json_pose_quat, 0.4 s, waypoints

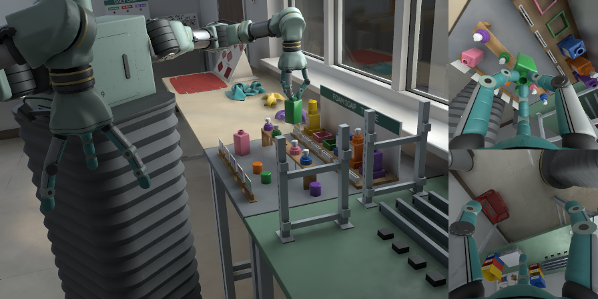R 437 -284 334, 0 0 -100, 0 100 0, 142, tips 0 -82 147, 71 41 147, -71 41 147. L 225 618 214, 0 -1 -100, 70 71 -1, 16, tips 0 15 146, 14 -8 146, -15 -8 146. Base. Camera 1024 -613 620, -63 68 -37, 76 65 -9
{"right": {"position": [0.437, -0.284, 0.334], "rotation": [0.001, 0.000, -1.000, 0.000], "gripper": 0.142, "thumb": [0.000, -0.082, 0.147], "index": [0.071, 0.041, 0.147], "middle": [-0.071, 0.041, 0.147]}, "left": {"position": [0.225, 0.618, 0.214], "rotation": [0.003, 0.380, 0.925, -0.005], "gripper": 0.016, "thumb": [0.000, 0.015, 0.146], "index": [0.014, -0.008, 0.146], "middle": [-0.015, -0.008, 0.146]}, "base": [0.000, 0.000, 0.000]}

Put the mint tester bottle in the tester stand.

{"right": {"position": [0.437, -0.285, 0.334]}, "left": {"position": [0.288, 0.698, 0.164], "rotation": [0.005, -0.019, 1.000, -0.002], "gripper": 0.002, "thumb": [0.000, 0.003, 0.140], "index": [-0.001, 0.000, 0.137], "middle": [-0.001, 0.000, 0.138]}, "base": [0.000, 0.000, 0.001]}
